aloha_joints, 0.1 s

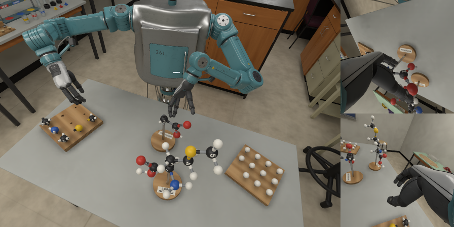R joints 76 70 -55 101 99 -67 12, 496 -301 287, -9 32 -94, 93 38 4, 43, tips 15 18 124, 24 76 125, 7 75 125. L joints 62 34 -57 129 49 -90 -67, 465 96 210, 85 10 -52, 31 70 64, 96, tips 16 12 123, 24 -104 125, 7 -106 126. Torso joints 353. Base. Camera 951 66 779, -64 -3 -77, -10 99 5
[1.087, 0.589, -1.000, 2.246, 0.849, -1.566, -1.171, 1.00, 0.016, 0.012, 0.123, 0.024, -0.104, 0.125, 0.007, -0.106, 0.126, 1.331, 1.223, -0.955, 1.762, 1.728, -1.167, 0.207, 0.45, 0.015, 0.018, 0.124, 0.024, 0.076, 0.125, 0.007, 0.075, 0.125, 0.353, 0.000, 0.000, 0.000]

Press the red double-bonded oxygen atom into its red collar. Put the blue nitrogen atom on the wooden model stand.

[1.074, 0.574, -1.023, 2.255, 0.764, -1.562, -1.134, 1.00, 0.016, 0.012, 0.124, 0.024, -0.104, 0.125, 0.007, -0.106, 0.126, 1.268, 1.328, -1.014, 1.615, 1.879, -1.069, 0.124, 0.44, 0.015, 0.017, 0.124, 0.024, 0.076, 0.125, 0.007, 0.075, 0.125, 0.352, 0.000, 0.000, 0.000]
